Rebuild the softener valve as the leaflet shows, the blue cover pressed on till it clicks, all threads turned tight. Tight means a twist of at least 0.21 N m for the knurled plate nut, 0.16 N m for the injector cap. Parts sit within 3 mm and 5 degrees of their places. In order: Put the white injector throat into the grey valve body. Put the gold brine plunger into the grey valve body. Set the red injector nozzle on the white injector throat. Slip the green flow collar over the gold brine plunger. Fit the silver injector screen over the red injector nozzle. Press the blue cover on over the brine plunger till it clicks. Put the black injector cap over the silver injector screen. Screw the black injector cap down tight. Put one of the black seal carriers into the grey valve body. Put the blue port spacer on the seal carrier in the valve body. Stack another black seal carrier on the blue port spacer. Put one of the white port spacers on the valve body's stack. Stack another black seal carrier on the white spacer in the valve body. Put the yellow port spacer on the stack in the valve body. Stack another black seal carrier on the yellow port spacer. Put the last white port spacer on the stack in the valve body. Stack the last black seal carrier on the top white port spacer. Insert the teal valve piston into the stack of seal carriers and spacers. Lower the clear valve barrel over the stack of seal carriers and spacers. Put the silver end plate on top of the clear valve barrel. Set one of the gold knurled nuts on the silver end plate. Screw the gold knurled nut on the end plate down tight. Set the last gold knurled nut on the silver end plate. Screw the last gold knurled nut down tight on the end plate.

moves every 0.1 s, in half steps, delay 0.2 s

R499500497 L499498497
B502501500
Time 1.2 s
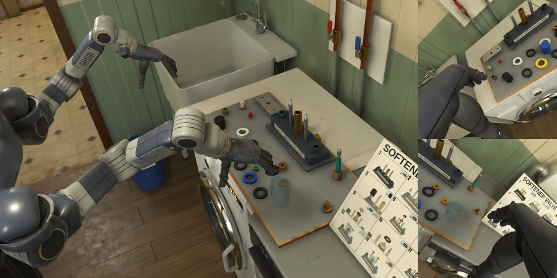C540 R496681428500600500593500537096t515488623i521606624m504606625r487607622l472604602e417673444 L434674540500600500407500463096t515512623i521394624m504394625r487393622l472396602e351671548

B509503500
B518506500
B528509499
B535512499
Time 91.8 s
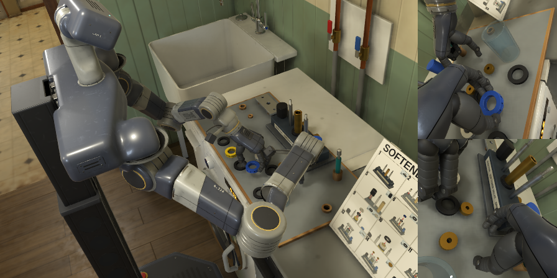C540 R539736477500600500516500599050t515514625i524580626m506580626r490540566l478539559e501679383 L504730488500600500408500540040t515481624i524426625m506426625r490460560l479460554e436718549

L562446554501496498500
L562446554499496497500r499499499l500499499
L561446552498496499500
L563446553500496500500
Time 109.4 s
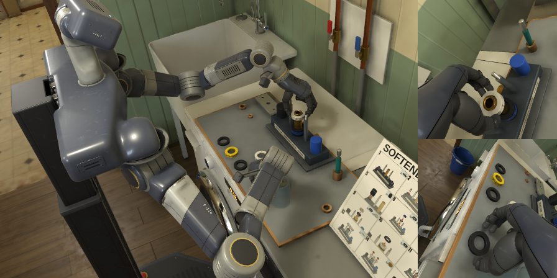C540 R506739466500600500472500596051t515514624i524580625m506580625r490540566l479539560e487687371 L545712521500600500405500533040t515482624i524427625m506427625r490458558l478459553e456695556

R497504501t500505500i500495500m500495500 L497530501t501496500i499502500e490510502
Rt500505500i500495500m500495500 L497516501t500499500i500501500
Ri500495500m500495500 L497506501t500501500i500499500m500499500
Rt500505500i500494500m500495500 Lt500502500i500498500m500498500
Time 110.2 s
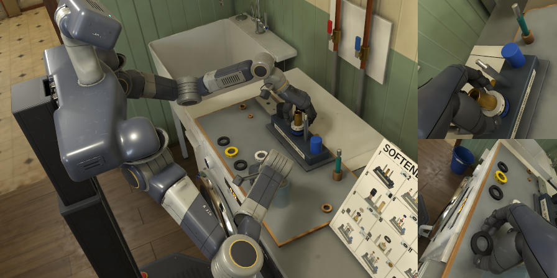C540 R506741466500600500472500596041t515516625i524572626m506572626r490540566l479539560e486688371 L545722521500600500405500532045t515484625i524424626m506425625r490458560l478460554e454699556

R498504499r500500497 L498410499i499498500m500498500r500500503l501501503
R498482499l500500497 L490412497500502500500r500500502
R500456500r500501498e513474497 L479432498500506500500r500500502l500500502
R499424502e520458497 L454478499500514500500r500500502l500500502
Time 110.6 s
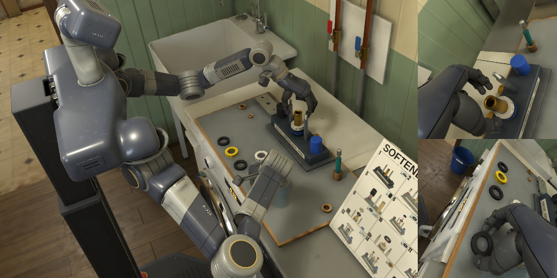C540 R506741466500600501472500596041t515516624i524572625m506572625r490540564l479539558e486688371 L545708521500600500405500532050t515486625i524421626m506421625r490459562l479461556e458692557

R501406507500502500500e526454502 L428520499500524500500
R516416531500512500500e537458519 L414546496500528500500e445556523
R534438556500524500500e551464540 L412552495500528500500r500501501e438556520
R550456573499530502500e559464555 L414554496499528502500
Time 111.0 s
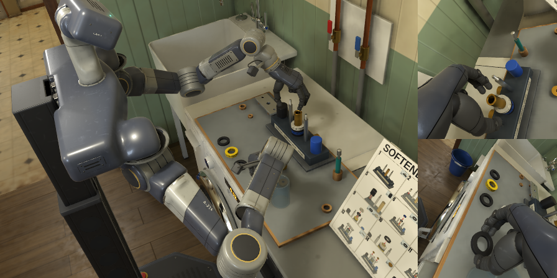C540 R506727467500600500473500596040t515516624i524571625m506572625r490541562l479539556e489681370 L536702520500600500409500542051t515486625i523420626m506420625r490459565l479461559e455693560

R558464579500532500500 L414554496499530502500r500501501
R557468581501534498500 L415552494499530502500
R555468580501536498500 L413552494500528500500
R555468580501534498500e543462574 L413552494500528500500
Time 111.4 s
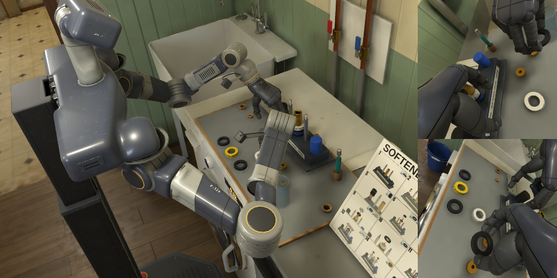C540 R516716481500600500493500600040t515516624i524571625m506572625r490541562l479539556e501673381 L518713519500600500420500560051t515486625i523420626m506420625r490460566l479461559e441706563

R557468581501534498500e538460576 L415552494499528502500
R557468581501534498500e532462582 L417550495499528502500
R557470581500534500500e526466585 L419550496502528501500
R555472580500534500500 L439544496502520501500e445528472
